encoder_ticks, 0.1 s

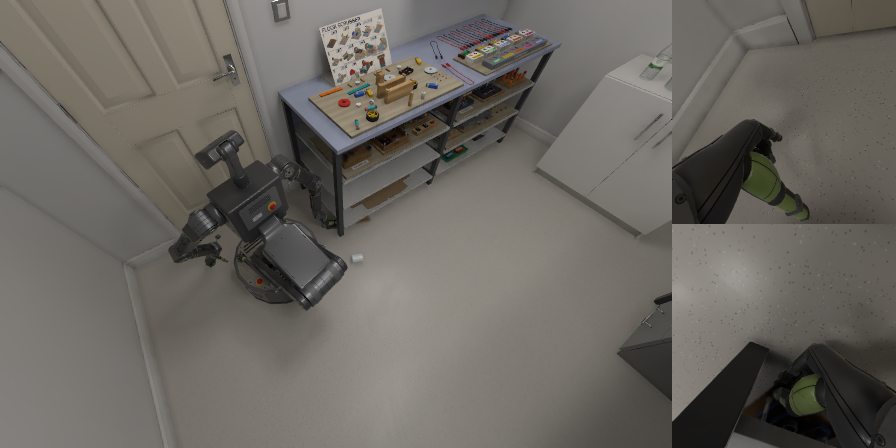R joints 4 38 -100 44 34 -33 5, -45 -494 36, -48 -78 -41, 18 37 -91, 0, tips 15 39 124, 21 52 126, 6 53 126, -12 53 123, -27 49 109. L joints 34 33 -105 66 13 -50 133, 334 275 77, -13 -13 -98, -70 -69 18, 70, tips 15 12 123, 15 -101 125, 6 -44 74, -10 -41 66, -22 -39 59. Torso joints 7. Base. Camera -844 289 1696, 41 -39 -83, -73 -68 -4
2093,2482,916,2553,2430,1677,2110,0,15,39,124,21,52,126,6,53,126,-12,53,123,-27,49,109,2434,2420,857,2796,2196,1482,3562,70,15,12,123,15,-101,125,6,-44,74,-10,-41,66,-22,-39,59,7,0,0,2048

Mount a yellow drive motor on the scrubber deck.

2092,2485,916,2557,2426,1678,2114,0,24,86,93,17,12,100,5,38,117,-11,45,119,-27,49,109,2434,2419,857,2793,2199,1484,3560,70,15,12,123,15,-106,123,6,-44,74,-10,-41,66,-22,-39,59,7,9,12,2048
